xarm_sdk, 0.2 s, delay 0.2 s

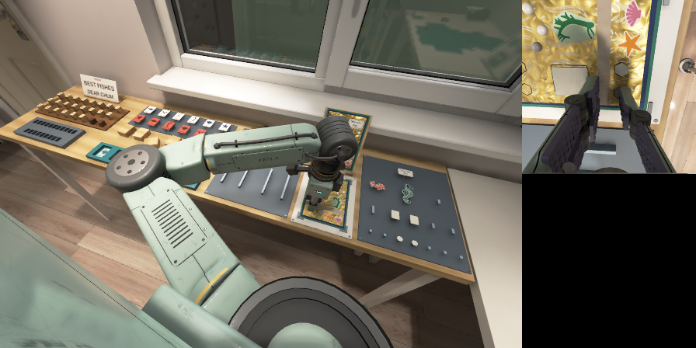R 584 59 26, 7 1 -100, -99 -15 -7, 21. Base. Camera 224 36 548, 56 30 -77, 46 -89 0
arm.set_servo_cartesian([583.6, 59.0, 26.3, -175.9, 0.1, -81.5])
arm.set_gripper_position(148)
base.move(0.0, 0.0, 0.0)

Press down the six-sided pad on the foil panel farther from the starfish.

arm.set_servo_cartesian([584.6, 58.0, 17.9, -175.2, 0.1, -81.5])
base.move(-0.1, 0.1, 0.0)
